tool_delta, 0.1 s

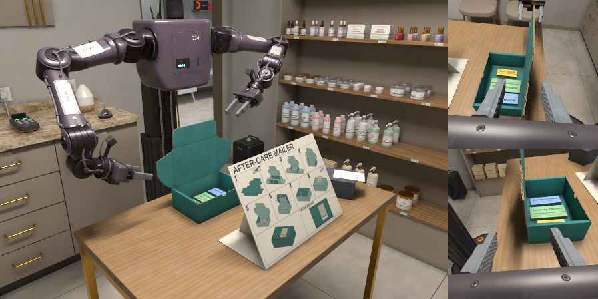R -273 483 1050, 66 42 62, 69 0 -73, 70. L 34 348 1309, -62 53 -58, -68 0 73, 46. Base. Camera 1454, 0 36 93, 100 0 0

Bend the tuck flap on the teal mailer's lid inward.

R500500500 L512515532500499500500 B500500500
